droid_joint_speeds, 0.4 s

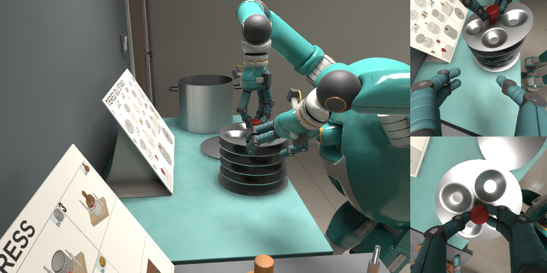R joints 151 36 -93 92 -51 83 47, 394 69 1057, -1 -1 -100, -82 -57 2, 25, tips 0 -21 145, 12 21 146, -12 20 147. L joints 88 122 -54 130 -37 49 -158, 404 238 1044, 30 -64 -71, -95 -10 -30, 64, tips 0 41 145, 12 -40 147, -12 -40 147. Torso joints 400. Base. Camera 618 931 1356, -10 -93 -36, -99 11 -2

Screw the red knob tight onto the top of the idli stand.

[0.12, -0.03, -0.17, -0.04, 0.13, -0.09, 1.98, 0.93, 0.000, 0.000, 0.000, 0.000, 0.000, 0.000, 0.000, 0.000, 0.000, 0.00, 0.00, 0.00, 0.00, 0.00, 0.00, 0.00, 0.49, 0.000, 0.000, 0.000, 0.000, 0.000, 0.000, 0.000, 0.000, 0.000, 0.000, 0.000, 0.000, 0.000]
